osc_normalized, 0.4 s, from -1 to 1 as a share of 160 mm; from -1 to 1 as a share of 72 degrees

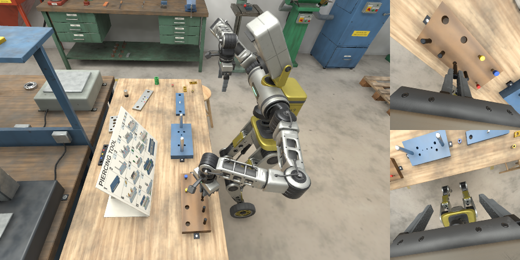R 276 -45 333, 0 0 -100, 0 -100 0, 110. L 397 428 106, 0 1 -100, 50 -87 -1, 11. Base. Camera 507 833 921, -9 -68 -73, -100 7 5

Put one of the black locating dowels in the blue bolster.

[0.000, 0.000, 0.000, 0.000, 0.000, 0.000, -1.00, 0.210, -0.365, 0.186, 0.000, 0.000, 0.000, 0.99, 0.000, 0.000, 0.000]
